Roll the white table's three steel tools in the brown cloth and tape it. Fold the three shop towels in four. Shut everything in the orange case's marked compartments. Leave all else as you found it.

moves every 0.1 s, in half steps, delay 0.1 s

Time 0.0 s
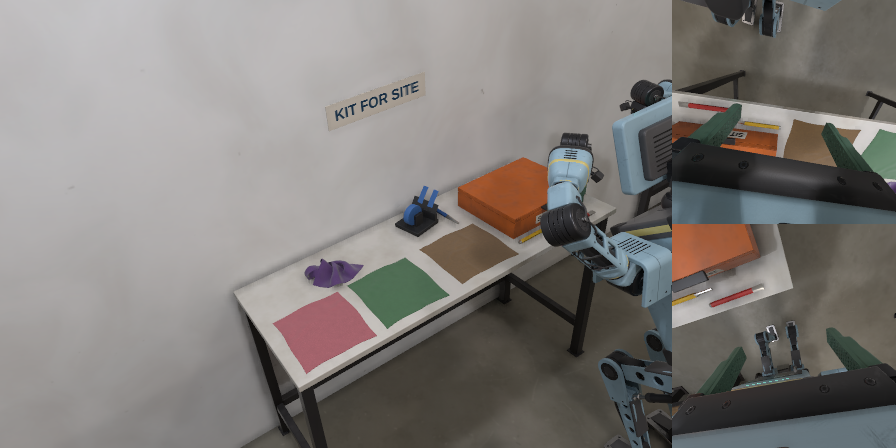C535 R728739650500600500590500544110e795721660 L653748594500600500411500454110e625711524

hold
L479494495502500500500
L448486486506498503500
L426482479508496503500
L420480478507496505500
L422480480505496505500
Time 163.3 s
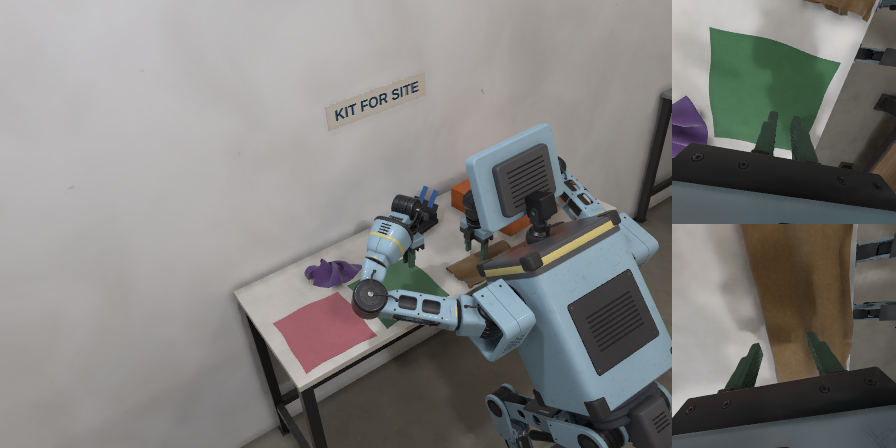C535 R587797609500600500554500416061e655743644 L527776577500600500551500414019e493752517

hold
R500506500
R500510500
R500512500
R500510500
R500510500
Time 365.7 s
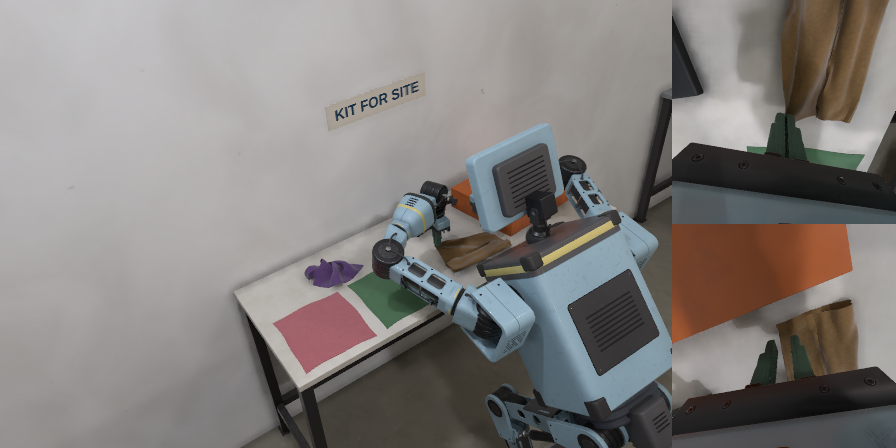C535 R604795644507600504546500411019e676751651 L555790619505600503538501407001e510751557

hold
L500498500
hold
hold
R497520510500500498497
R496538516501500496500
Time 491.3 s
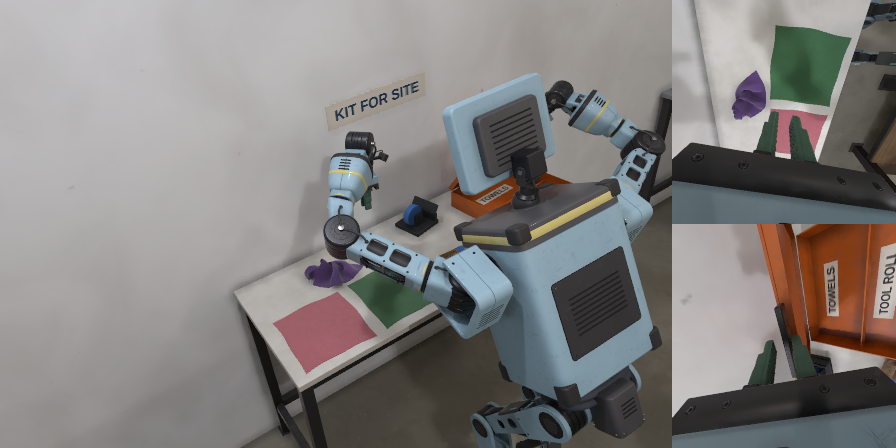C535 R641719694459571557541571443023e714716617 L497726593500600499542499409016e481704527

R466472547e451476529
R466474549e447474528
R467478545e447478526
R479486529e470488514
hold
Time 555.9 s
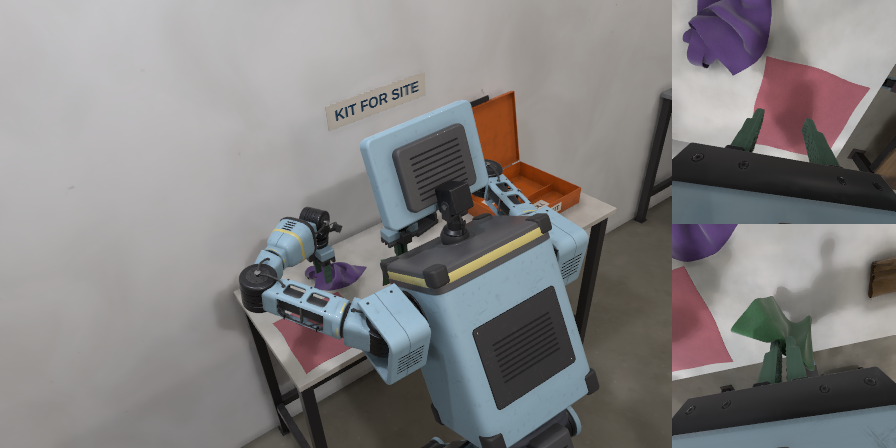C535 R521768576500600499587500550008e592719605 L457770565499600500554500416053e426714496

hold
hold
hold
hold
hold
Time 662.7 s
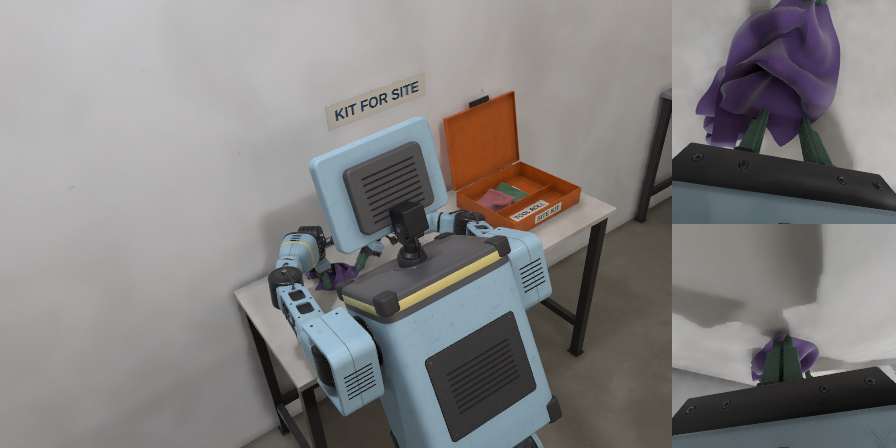C535 R483802612450583474545500411002e576752586 L452804596508600504545500411041e438737519

hold
L500508498500500498494
hold
hold
L500508498498500500500
L500508498498500500496
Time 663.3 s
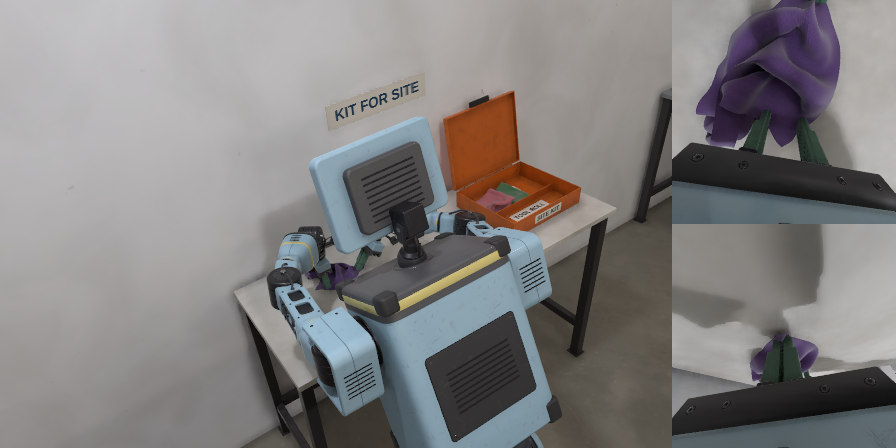C535 R483802612450583474545500411002e576752586 L452804596508600505545500411036e437737519

hold
hold
hold
L500510500498500500495
hold
L500508498
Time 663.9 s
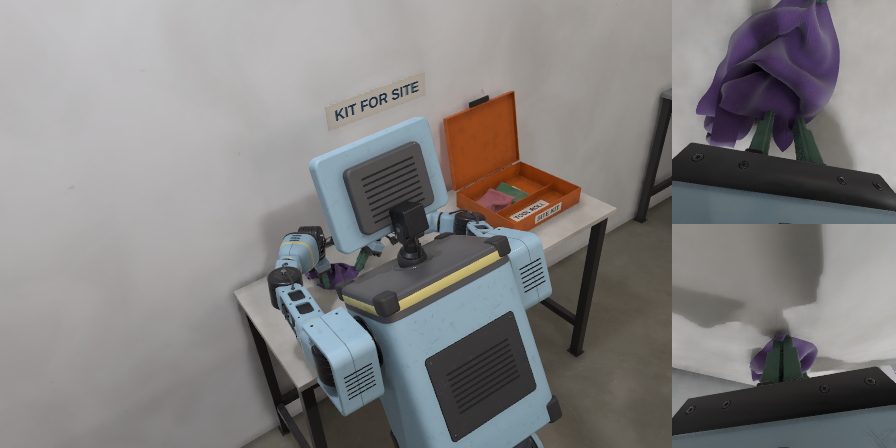C535 R483802612450583474545500411002e576752586 L452804596508600504545500411027e438737519

hold
L500508498498500498495
hold
hold
hold
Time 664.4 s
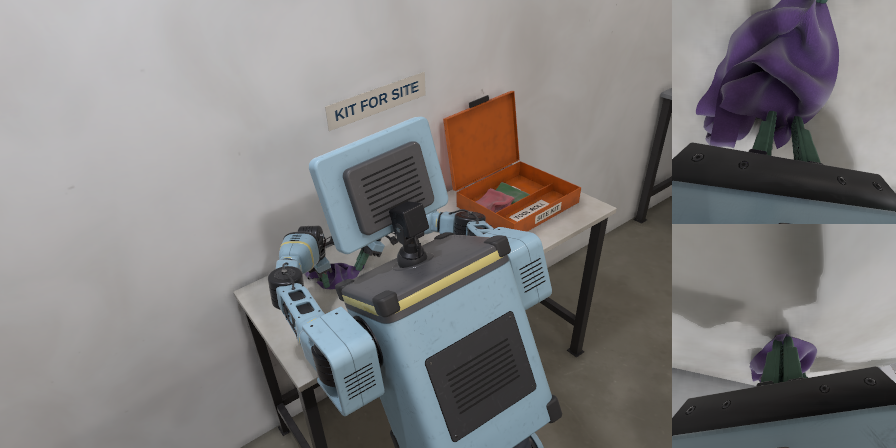C535 R483802612450583474545500411002e576752586 L452804596508600504545500411022e438737519

L500510498500500500494
hold
hold
L500508498
L500508498498500498496
hold
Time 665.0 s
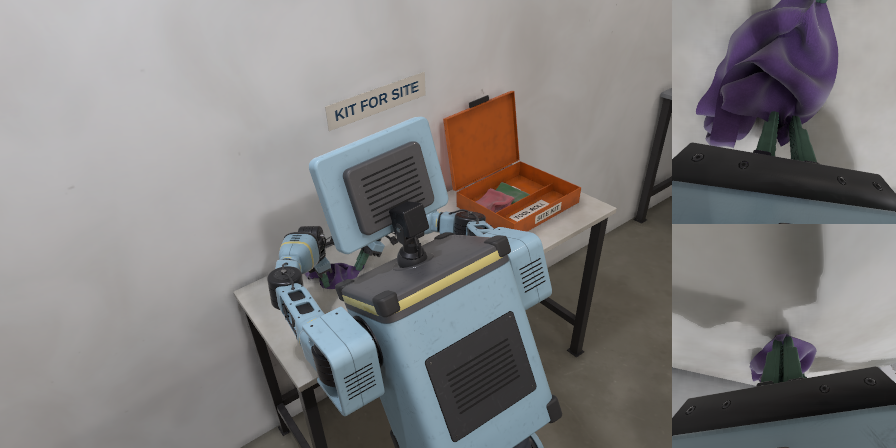C535 R483802612450583474545500411002e576752586 L452804596508600504545500411013e438737519

hold
hold
L500510500498500500494
L500510500498500500494
L500508498500500500495
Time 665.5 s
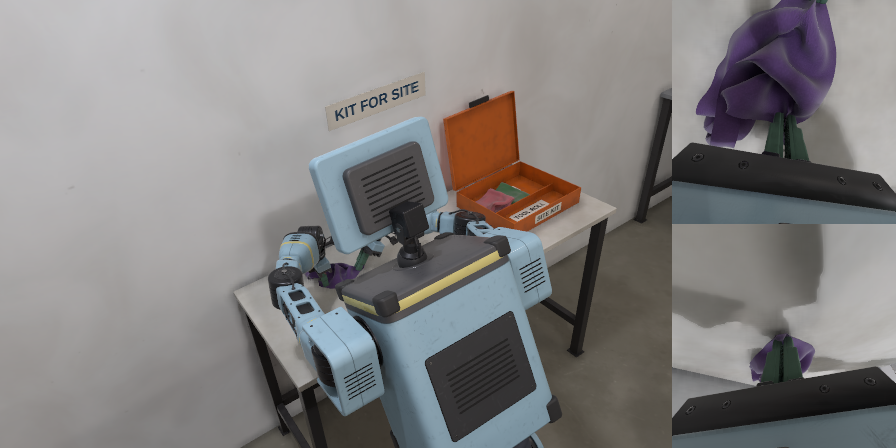C535 R483802612450583474545500411002e576752586 L452804596508600504545500411004e438737519

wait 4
L500510498
hold
hold
L500508498
hold
hold
hold
R500498500500500498500 L500502498499498496500
R502492500503498494500 L501494496501496494500
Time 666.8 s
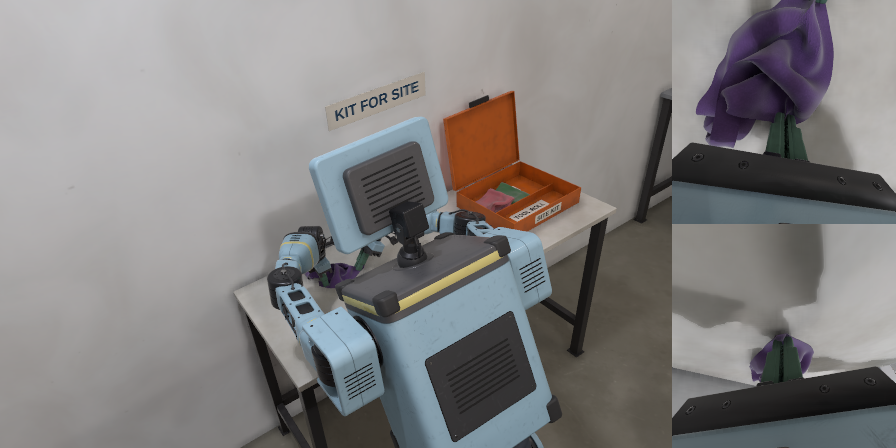C535 R483802612450583474545500411002e576752586 L452804596509600504546500411002e437737519

R502482500505496491500 L501482496503496492500
R502470498506496489500 L499468496505498491500
R505456497506498485500 L497450491506498485500
R507442497509498483500 L498436490509500481500
R509428495511498481500 L498424488509500481500
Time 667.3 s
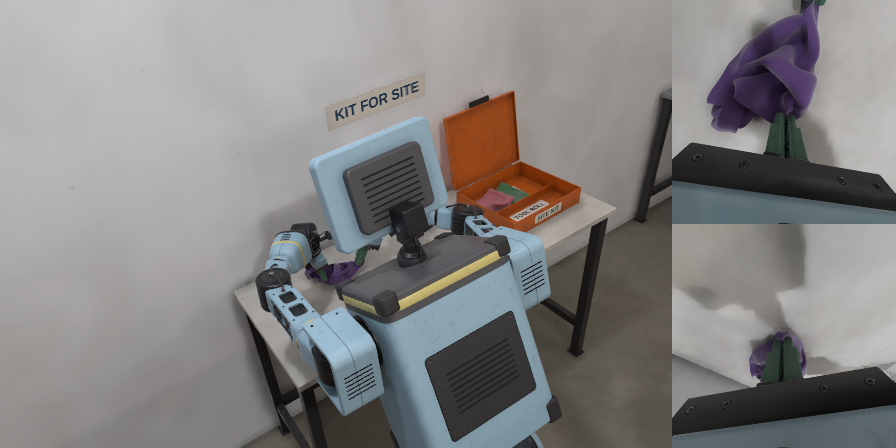C535 R484793611461589479548500412002e574744588 L452794594520598510548500412002e428733514

R511422496509500479500 L498418488509500483500
R511420496507500483500 L498418488506500489500
R509422493506500489500 L500422488
R507422493 L500422490
R509424495503500496500 L502422490
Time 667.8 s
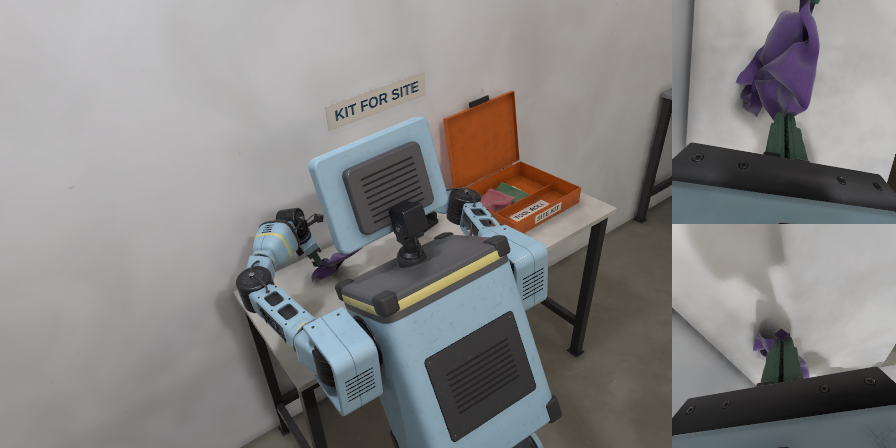C535 R486773610472595485547500412002e573733590 L452774591528595515548500412002e421727509

R509426495501500496500 L500426490498500502500
R507426493501498496500 L500426490497500504500
R505430493 L502430490
R505430495500500498500 L502432490498500502500
R505432495 L501432492498500502500
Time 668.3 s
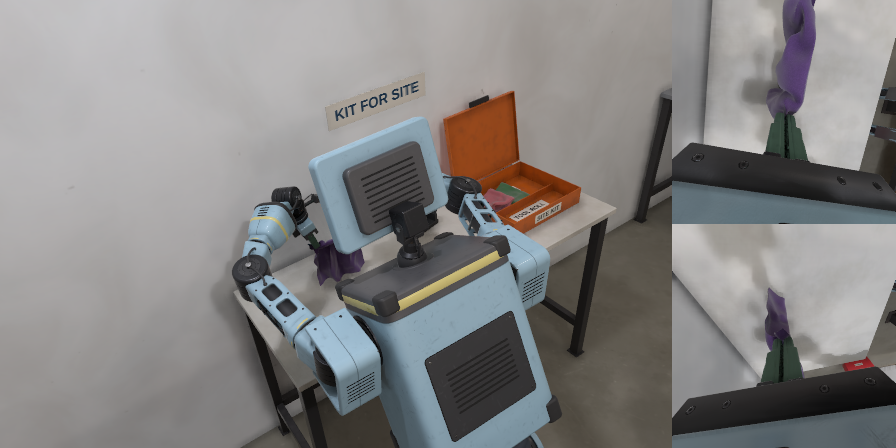C535 R488754608474596486548500412002e572723590 L452754589526596514548499412002e421716508

R505436493502500498500 L501436492
R505444495 L501442494500500502500
R505450497500500498500 L501450494
R502464498 L503464496500500502500
R502478498500500498500 L500480498
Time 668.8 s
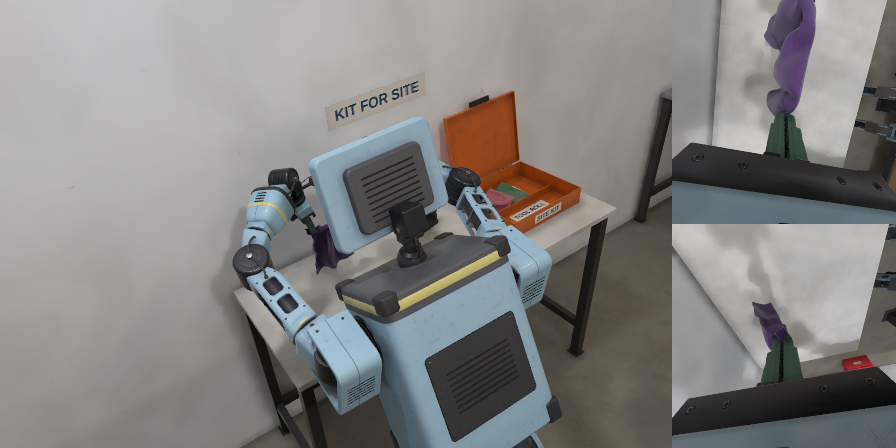C535 R490737607476596487548500412002e570713588 L453738587525596513548499412002e424707508

L498492498
R500498500
L500500500
hold
hold
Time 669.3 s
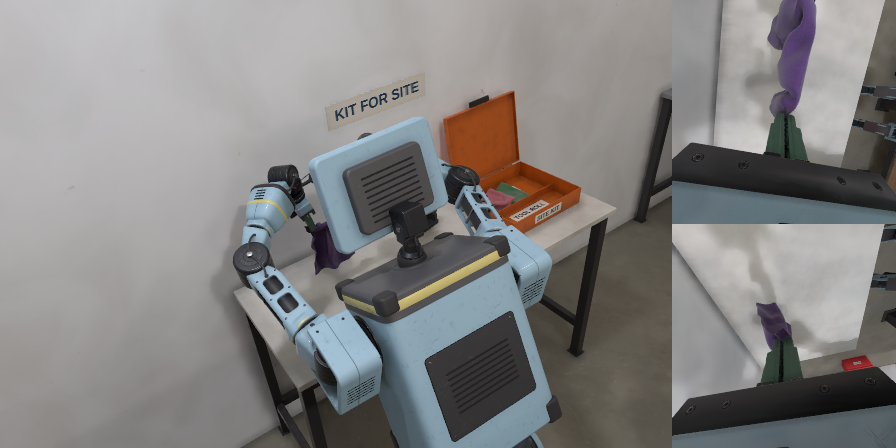C535 R490736607476596487548500412002e569712588 L453736587525596513548499412002e424706508

hold
hold
hold
hold
hold
